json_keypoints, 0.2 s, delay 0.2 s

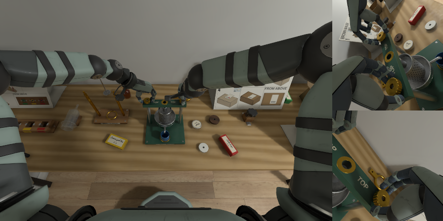R 535 -71 214, -1 -1 -100, 100 5 -1, 31, tips 13 16 104, 21 60 105, 5 59 105, -8 34 49. L 533 88 213, 0 0 -100, -28 96 0, 32, tips 12 -17 105, 21 -61 106, 5 -61 106, -8 -34 48. Base. Head 0 54. Camera 128 1 694, 59 0 -81, 0 -100 0
{"right": {"points": [535.9, -69.7, 333.8, 509.8, -72.1, 214.0, 560.5, -69.5, 213.6], "thumb": [12.5, 16.2, 104.4], "index": [21.0, 59.7, 105.5], "middle": [5.1, 59.4, 105.1], "ring": [-8.1, 34.1, 48.5]}, "left": {"points": [533.3, 87.9, 333.2, 525.5, 112.9, 213.2, 540.1, 63.5, 213.1], "thumb": [12.2, -17.0, 104.5], "index": [20.7, -61.2, 106.0], "middle": [4.5, -61.1, 105.5], "ring": [-8.0, -34.2, 47.9]}, "base": [0.0, 0.0, 0.000], "head": [0.000, 0.943]}

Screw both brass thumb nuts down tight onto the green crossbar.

{"right": {"points": [535.0, -70.8, 333.1, 517.2, -93.0, 213.3, 552.6, -50.5, 213.0], "thumb": [12.5, 15.2, 104.4], "index": [20.0, 62.7, 105.5], "middle": [5.1, 63.4, 105.1], "ring": [-8.1, 34.0, 54.9]}, "left": {"points": [533.6, 87.8, 333.6, 508.6, 100.2, 213.6, 558.2, 75.5, 213.6], "thumb": [12.2, -15.0, 104.5], "index": [19.7, -63.2, 106.0], "middle": [5.5, -63.2, 105.6], "ring": [-8.0, -34.2, 54.4]}, "base": [0.0, -0.1, 0.000], "head": [0.001, 0.940]}
